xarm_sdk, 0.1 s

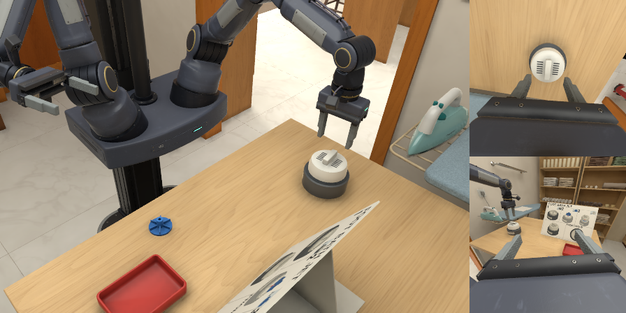R 245 -318 1132, 91 40 -7, 40 -90 14, 110. L 599 167 998, 0 0 -100, -99 -16 0, 66. Base. Camera 1019 -581 1591, -56 54 -63, 68 74 3
right.set_servo_cartesian([245.3, -318.1, 1132.4, 117.9, -81.2, 85.9])
right.set_gripper_position(850)
left.set_servo_cartesian([598.6, 167.1, 997.5, 179.9, 0.0, -80.7])
left.set_gripper_position(512)
base.move(0.0, 0.0, 0.0)

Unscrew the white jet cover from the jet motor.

right.set_servo_cartesian([245.3, -318.2, 1132.3, 117.5, -81.2, 86.3])
left.set_servo_cartesian([598.9, 164.8, 981.7, 179.9, 0.0, -81.0])
base.move(0.0, -0.1, 0.0)
